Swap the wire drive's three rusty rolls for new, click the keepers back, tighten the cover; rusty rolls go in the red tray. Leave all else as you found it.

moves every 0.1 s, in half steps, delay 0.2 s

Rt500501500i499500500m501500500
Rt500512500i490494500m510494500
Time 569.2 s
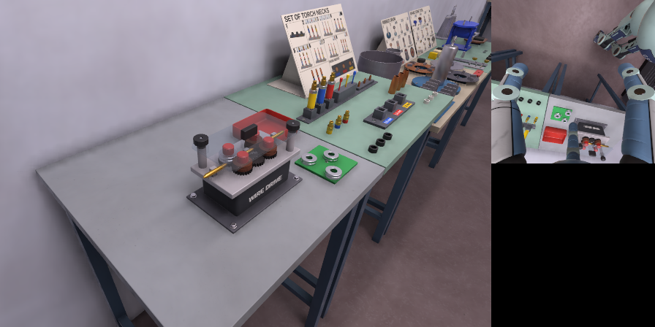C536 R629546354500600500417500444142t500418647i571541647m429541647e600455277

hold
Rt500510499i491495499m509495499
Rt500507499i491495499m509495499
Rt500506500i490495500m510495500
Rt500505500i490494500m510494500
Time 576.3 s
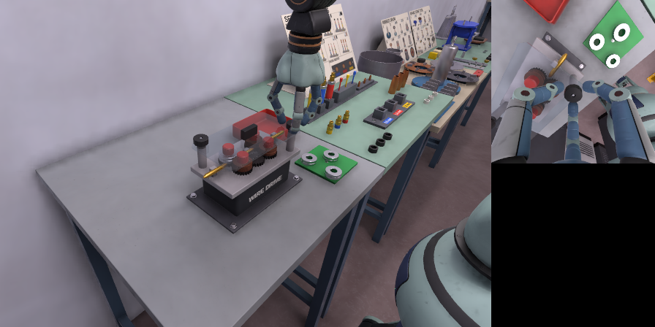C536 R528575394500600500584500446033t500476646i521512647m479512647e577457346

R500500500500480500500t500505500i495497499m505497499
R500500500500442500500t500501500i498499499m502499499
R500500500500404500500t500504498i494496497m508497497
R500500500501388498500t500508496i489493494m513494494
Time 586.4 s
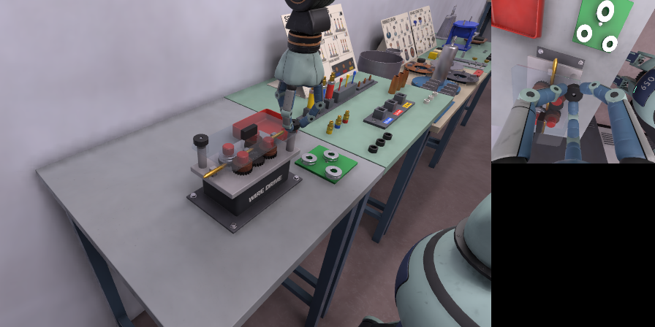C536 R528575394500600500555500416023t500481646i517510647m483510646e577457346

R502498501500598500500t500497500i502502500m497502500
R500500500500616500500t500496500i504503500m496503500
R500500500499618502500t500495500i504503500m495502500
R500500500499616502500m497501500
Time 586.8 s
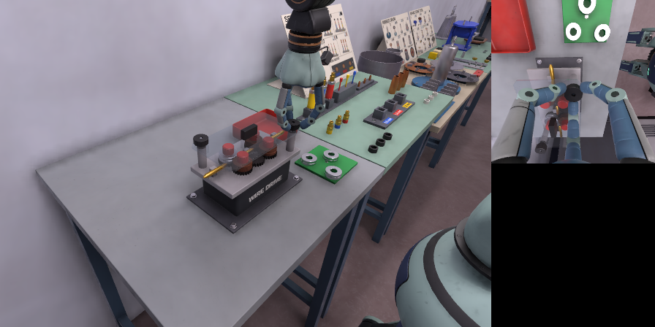C536 R528574394500600500517500401028t500479647i519510647m481511647e577457346

R500500500498618499500t500498500
R500500500498616499500
R500500500500618500500
R500500500500620500500i499500500
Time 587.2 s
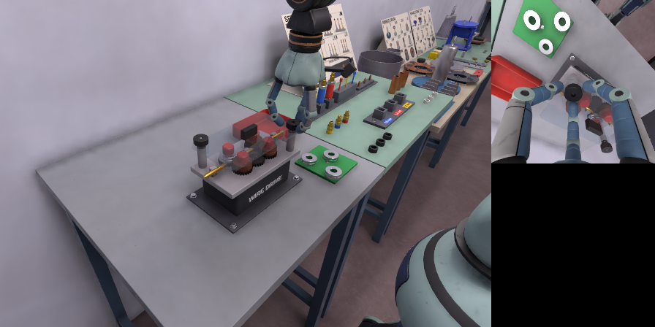C536 R528575394500600500434500425037t500474647i523513647m478513647e577457346

R500500500500618500500i499500499
R500500500500616500500
R500500500499616502500
R500500500499618502500
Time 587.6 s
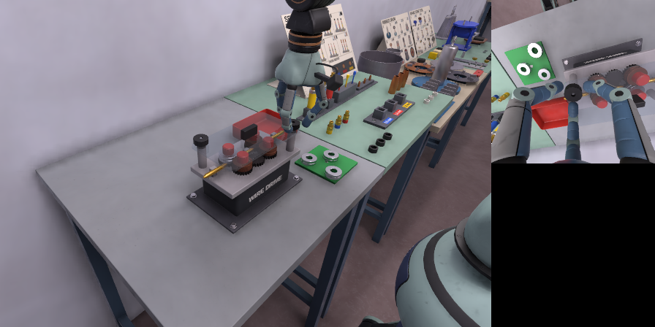C536 R528575394500600500400500506036t500474647i523513647m478513647e577457346

R500500500500618500500
R500500500500614500500
R500500500500616500500
R500500500499618502500
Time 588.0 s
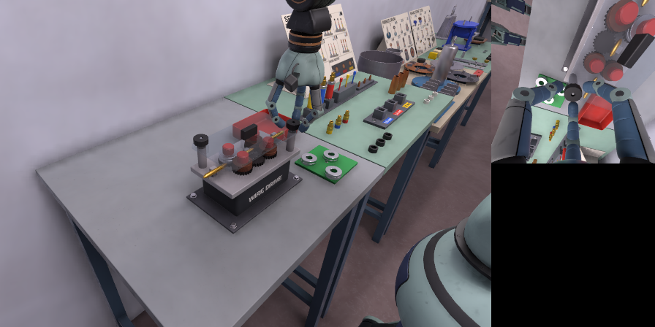C536 R528575394500600500442500582036t500474647i522513646m478513647e577457346

R500500500499616502500
R500500500500618500500
R500500500500616500500
R500500500500618500500
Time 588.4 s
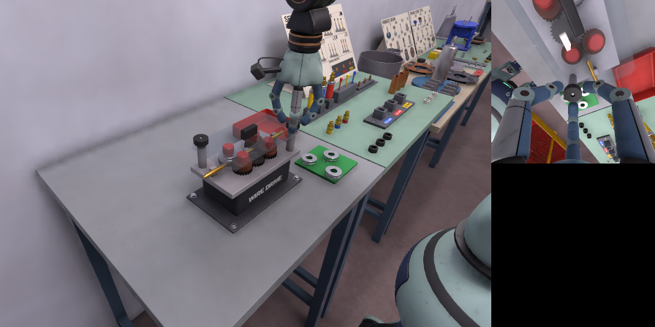C536 R528575394500600500527500596036t500474647i522513646m478513647e577457346

R500500500500620500500
R500500500500620500500
R500500500499618502500
R500500500499616502500
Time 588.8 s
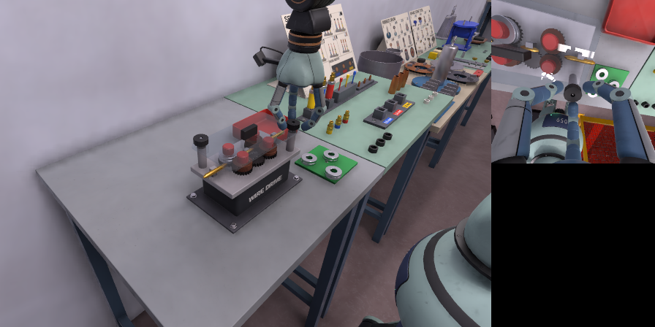C536 R528575394500600500592500539036t500474647i522513646m478513647e577457346

R500500500500610500500
R500500500500570500500
R500500500500524500500
hold
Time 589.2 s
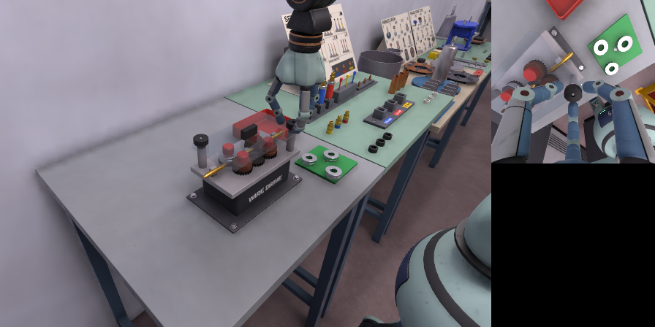C536 R528575394500600500589500455036t500474647i522513646m478513647e577457346

hold
Rt500505500i497498500m504497500
R498500499500498500500
R498500499500494500500t500505500i497498500m504497500
R500500500500484500500t500505500i496498500m505498500
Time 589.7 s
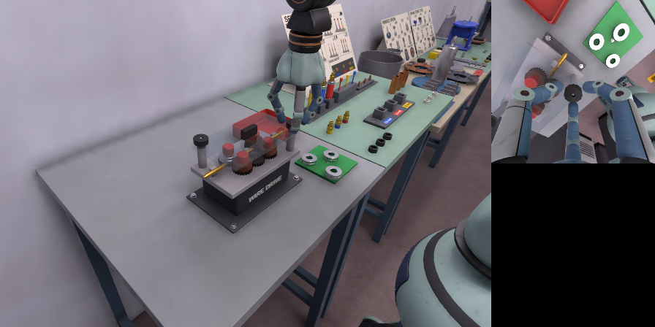C536 R528575394500600500584500446034t500475647i522513646m478513647e577457346

R502500501500444500500t500506500i496498500m505498500
R503500499500404500500t500500499i499499500m500500499
R501500498501386498500t500505498i496497498m507498497
R500500500501384498500t500509495i491494495m512495494
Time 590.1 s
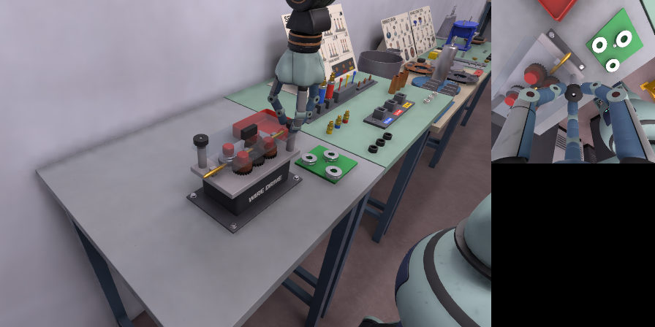C536 R528575394500600500593500464026t500480648i518511647m481510647e577457346

R500500500500382500500t500513495i487491493m516493493
R502500501500384500500i488491493
R501498503500384500500t500511495m515494493
R499498502500384500500
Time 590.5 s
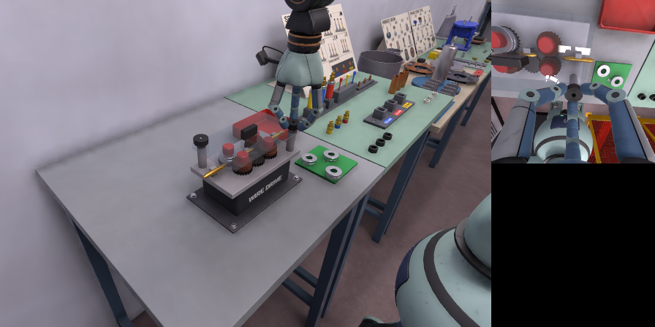C536 R528575393500600500587500549023t500481646i517511646m482509646e577457346

R499500502500382500500
R499498502500382500500
R499498502500384500500
R497498501500382500500
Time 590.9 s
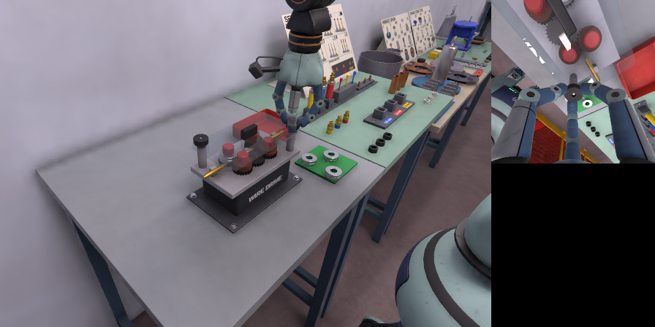C536 R528575393500600500516500599023t500481646i517511646m483509646e577457346

R497498501500382500500
R497498501500382500500
R497498501500384500500
R498498499500382500500m515496493
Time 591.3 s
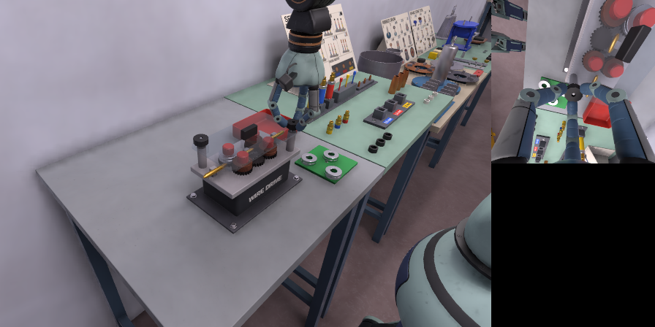C536 R529575393500600500433500574023t500481646i517511646m483508646e577457346

R498498499500382500500
R498498499500384500500
R498498499500384500500
R498498499500380500500
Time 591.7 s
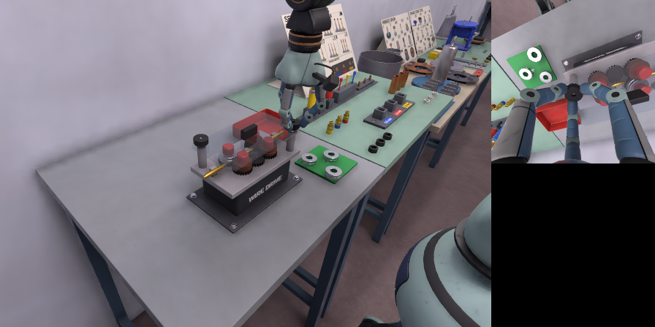C536 R529574394500600500400500494023t500481646i517511646m483509646e577457346

R499498497500382500500
R499498497500382500500
R501498498500384500500
R501498498500382500500
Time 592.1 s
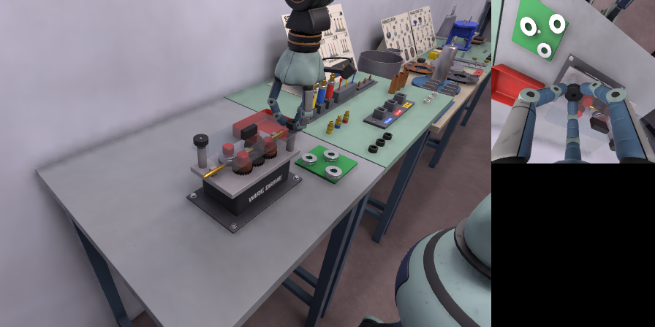C536 R528574394500600500442500418023t500481646i517511646m483509646e577457346

R501498498500382500500
R501498498500392500500
R503498499500432500500
R503498499500476500500
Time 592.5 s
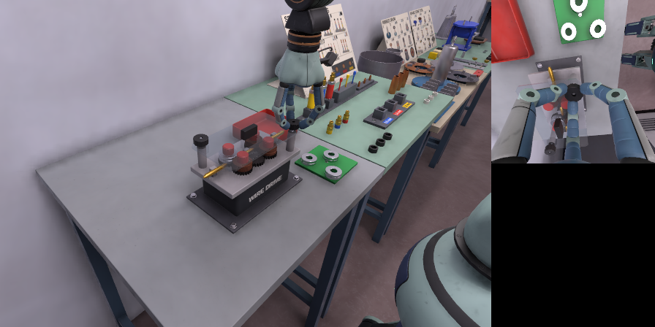C536 R528574394500600500527500404023t500481646i517511646m483509646e577457346

hold
hold
R502498501500506500500t500508496i491493495m511497495
R502498501500518500500t500503499i497497499m504499499
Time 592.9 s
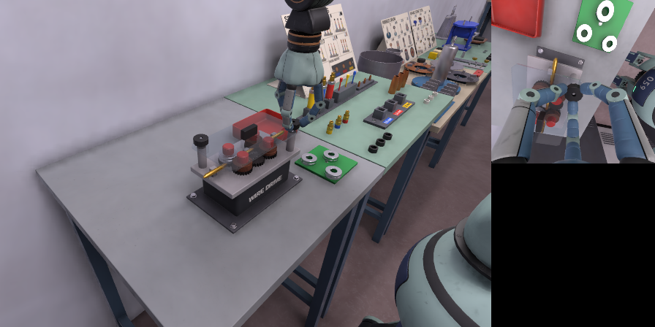C536 R528574394500600500555500417023t500481646i517511646m483509646e577457346

R503498499500552500500t500499500i501501500m499500500
R503498499500588500500t500497500i502502500m497501500
R502500501500604500500t500495500i504503500m496502500
R500500500500606500500
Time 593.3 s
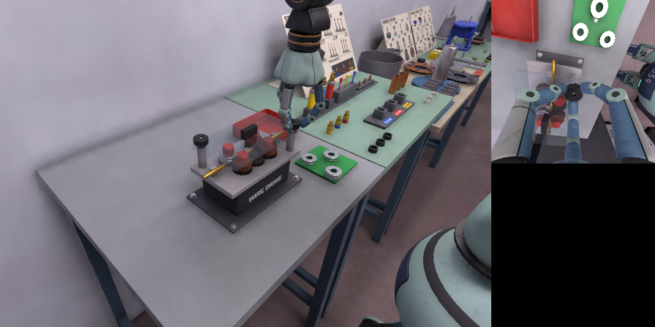C536 R528574393500600500539500408025t500480647i519510646m482510647e577457346

R500500500500604500500i501501500m497502500
R500500500500602500500t500499500i501500500
R500500500500606500500
R500500500500604500500t500499500
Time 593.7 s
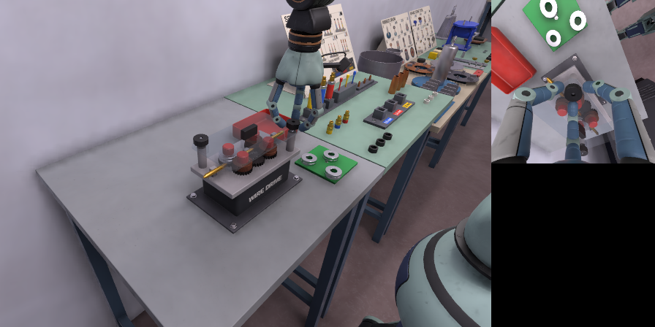C536 R528574394500600500462500407034t500475647i522513646m479512647e577457346

R500500500500604500500
R500500500499604502500
R500500500499604502500
R500500500500604500500
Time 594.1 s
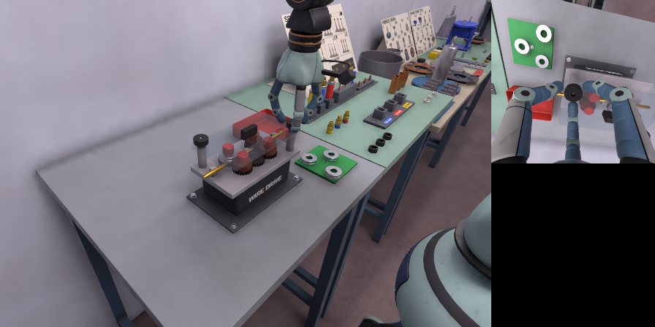C536 R528574394500600500407501462036t500474647i522513646m477513647e577457346

R500500500498606499500
R500500500499606502500
R500500500500604500500
R500500500500596500500
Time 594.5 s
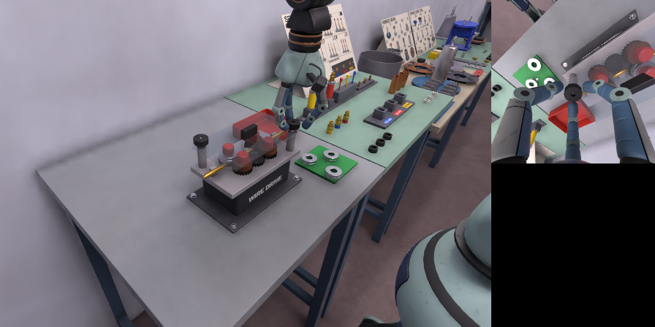C536 R528574393500600500408500540036t500474647i523513646m477513647e577457346

R500500500500560500500
R500500500500520500500
hold
hold
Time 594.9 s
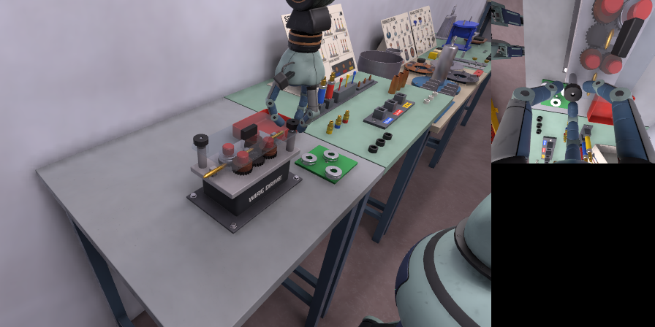C536 R528574394500600500451500587036t500474647i523513646m477513647e577457346

Rt500506500i496498500m505498500
R500500500500498500500
R500500500500494500500t500506500i496498500m505498500
R500500500500484500500t500506500i496498500m505497500
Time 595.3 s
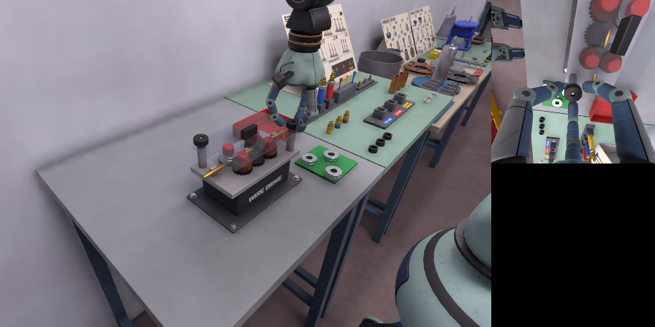C536 R528574394500600500453500588031t500477647i521512647m480512647e577457346

R500500500500450500500t500501499i496498500m500499499
R500500500500414500500t500504498i498498499m503498498
R500502500500400500500t500508496i493495496m509495495
R500500500500396500500t500512495i489492493m514493493
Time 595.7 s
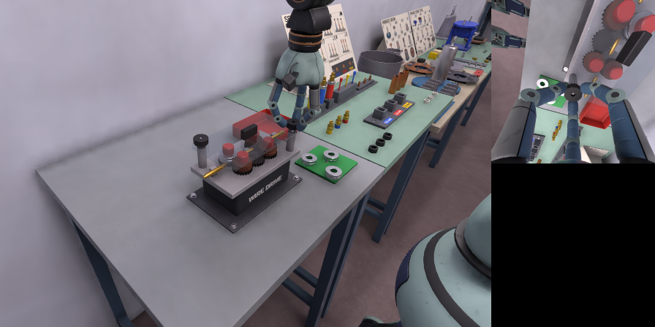C536 R528574393500600500430500572026t500479647i518511647m481510647e577457346

R500500500500396500500t500513495i488491493m515493493
R500500500500394500500t500512495
R500498500501394498500
R498500499501396498500
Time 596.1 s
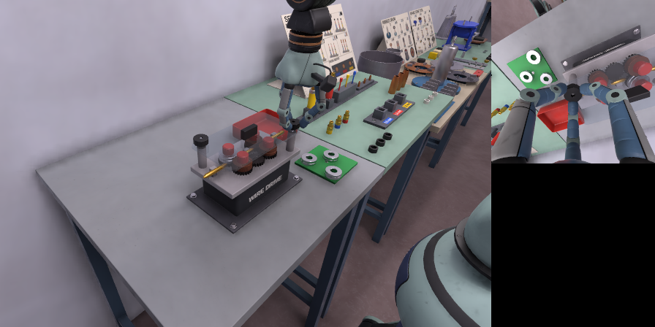C536 R528574393500600500400500501023t500481647i517511646m483510646e577457346

R498500499500396500500
R500498500500398500500
R500500500500396500500
R500500500500394500500
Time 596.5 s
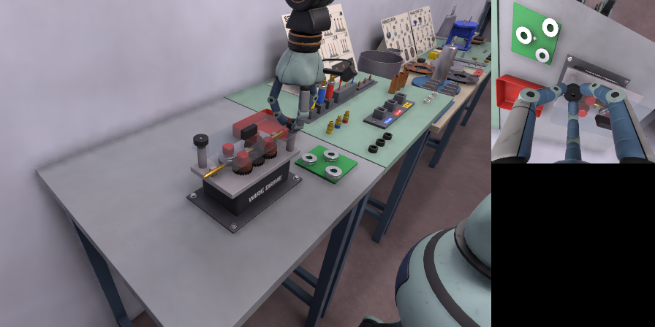C536 R528574393500600500429500430023t500481647i517511646m483510646e577457346

R500498500500394500500
R500496500500394500500
R500494500502396501500
R500494500502404501500
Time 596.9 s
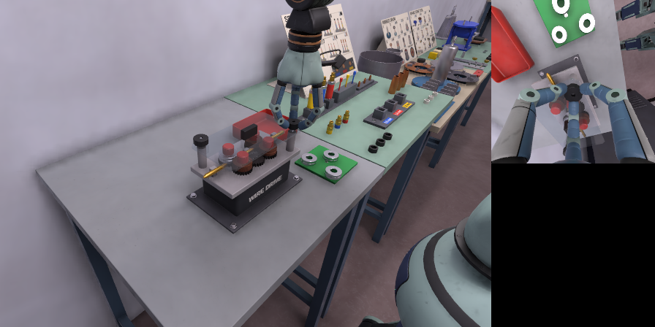C536 R528574393501600500501500400023t500481647i517510646m483511646e577457346

R500498500500440500500i488490494m512491494
R500500500500480500500
Rt500510496i490492495m510492496
R500500500500500500500t500508497i492493496m508494497
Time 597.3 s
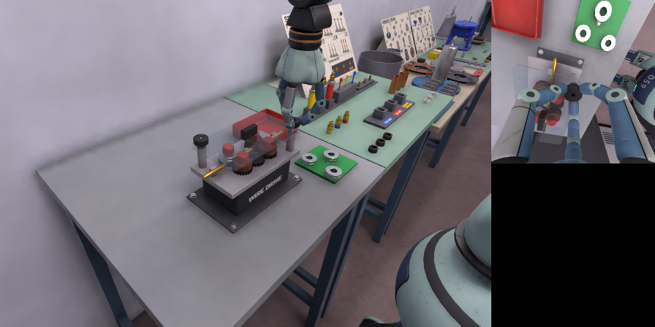C536 R528573393500600500554500416023t500481647i517510646m484511646e577457345

R500498500t500509496m508494496
R500486500
R496474503500508500500
R480470514500548500500
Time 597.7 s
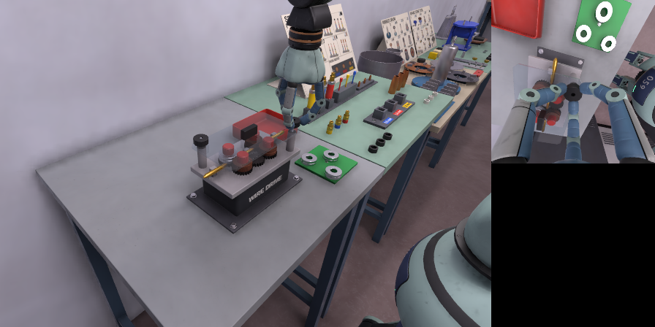C536 R528573393500600500555500416024t500480647i518510646m483510647e577457345

R457472528500590500500
R433486545497608501500i491493495m509493496
R415500559497614501500t500511495i489492494m510492495
R411516563500614500500t500512495i488492494m511491494
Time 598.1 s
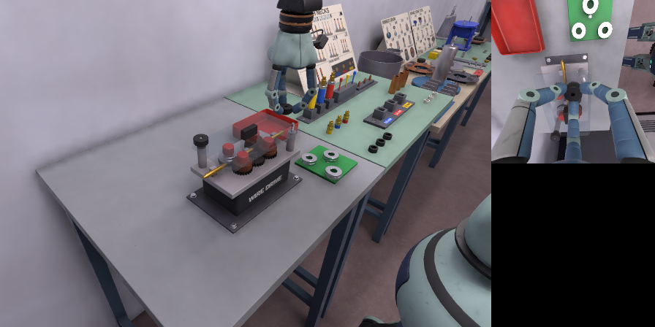C536 R522567398500600500511500401024t500480647i518510646m483510646e576457346

R412530561500612500500i488491493m512491493
R414544558500614500500
R419554556502614501500
R428570551501616503500
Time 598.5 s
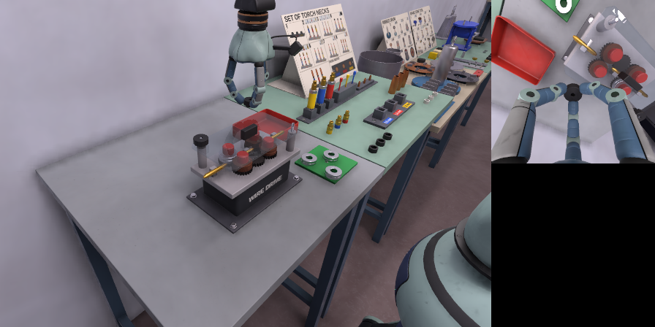C536 R503571412501600499432500426023t500480647i517510646m483510646e562467358

R439582543501612503500
R450592533502612501500
R461602525502610501500
R476602517501590503500
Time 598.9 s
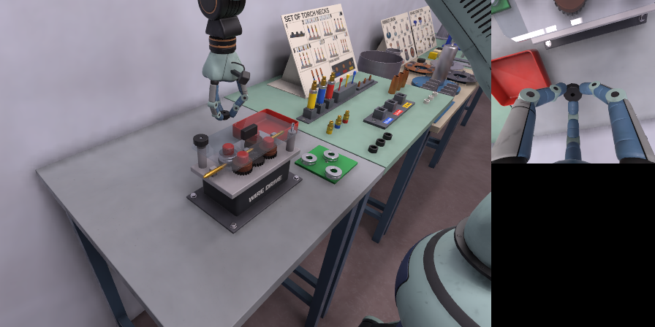C536 R488587423501600499400501504023t500480647i517509646m484510646e548483370

R488594510501566503500
R496568503502534501500
R498542499
R500516500t500511495i490493495m509492495
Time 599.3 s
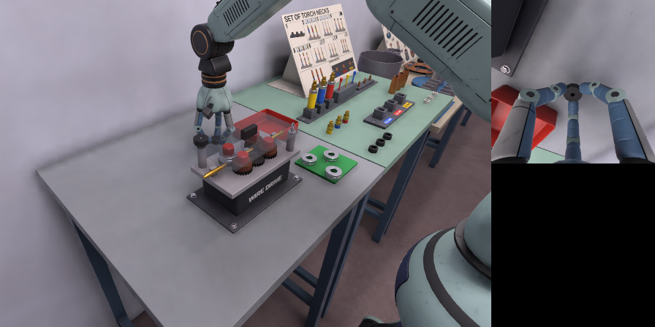C536 R484608426501600499420501560023t500480647i517509646m484510646e539498377

Rt500509496i492494496m507493497
Rt500510496
Rt500511495i490492495m509492495
Rt500509496i492494496m508494496
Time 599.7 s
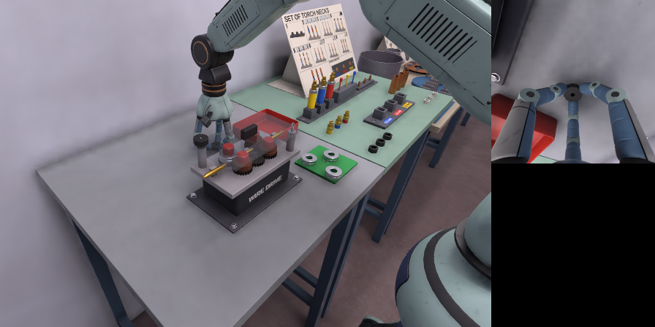C536 R483611426500600500421500561024t500480647i518510646m483510646e538500378

Rt500503499i497498499m503498499
Rt500499500i501501500m499501500
Rt500497500i503502500m497502500
R500498500t500495500i504502500m495502500
R500482500t500491500i508504500m492504500
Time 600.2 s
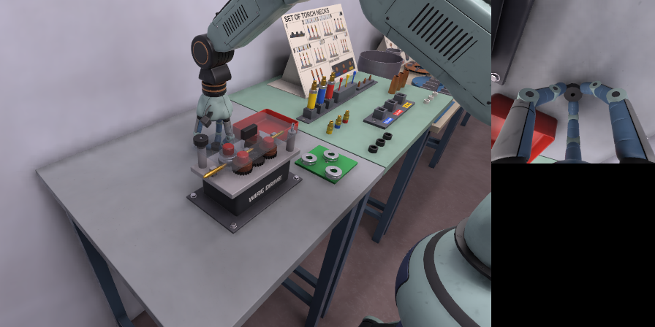C536 R483611426500600500421500561026t500479647i519511646m482511647e538500378

R501462498499508502500t500494500i505503500m494503500
R499438493499548502500
R501420485498590499500
R500412469498610499500
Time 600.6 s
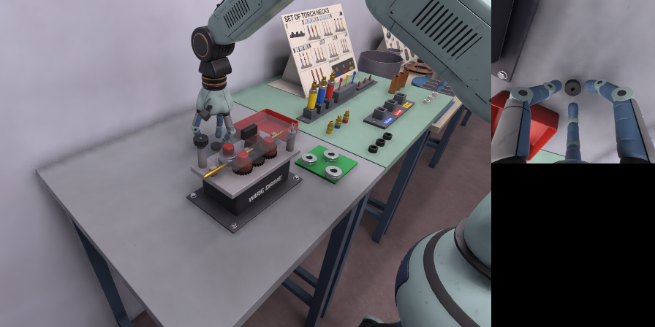C536 R483606426500600500425500567042t500471647i525514646m475514646e539498377

R500416455498612499500
R501422440499614497500
R499428430499614497500
R497436420498614499500
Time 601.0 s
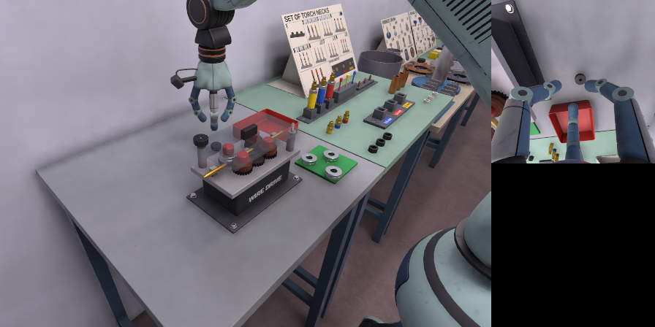C536 R483587418499600500498500600042t500471647i525515646m475515647e544486370

R498446414498614499500
R499454411498614499500
R499460408498616499500
R498470405498614499500
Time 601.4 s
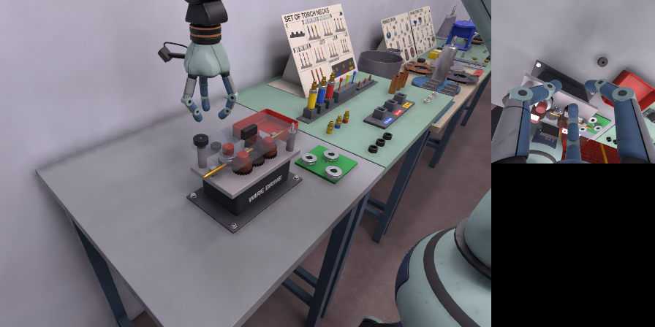C536 R482574400500600500575500566042t500471647i525515646m475515647e549475359

R498482410498606499500
R497500429498572499500
R497514452498536499500
R498528477498514499500
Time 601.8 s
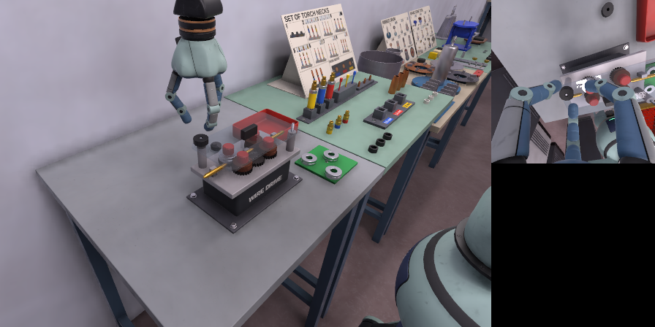C536 R482568380500600500600500492042t500471647i525515646m475515647e553468349

R499538493
R500528500
hold
hold
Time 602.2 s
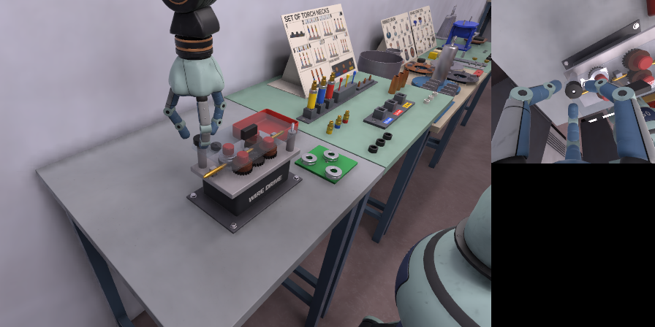C536 R481574375500600500598500482042t500471647i525515646m475515647e552468347

hold
R500500500
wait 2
R500502500500498500500t500506499i496498500m504498500
R499504502
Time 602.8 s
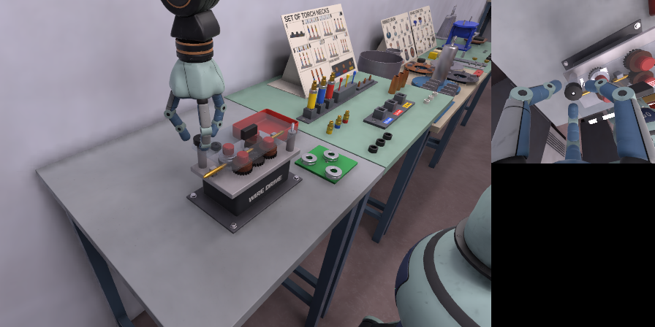C536 R481575375500600499598500482042t500471647i525515646m475515647e552468348

R499502502500496500500t500505500m504497500
R500500500500494500500t500504500i496498500m504497500
R500500500500490500500t500504500i496498500m504497500
R500500500500480500500t500505500m504498500
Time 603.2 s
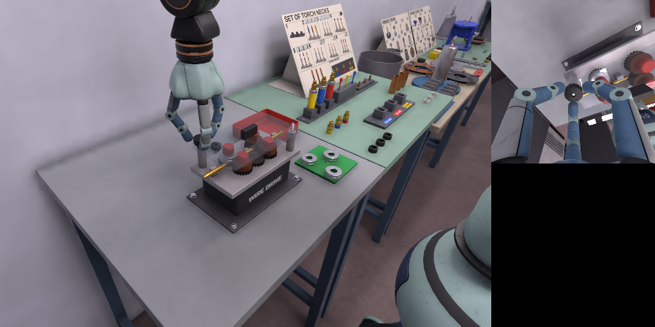C536 R481575376500600499599500485033t500477646i522513646m479512647e551469348

R500500500500442500500t500499500i496498500m504498500
R500500500502404501500t500499500i501500500m502499500
R502500501502388501500t500505498i496497498m506498497
R502500501500384500500t500510496i491494495m511495494
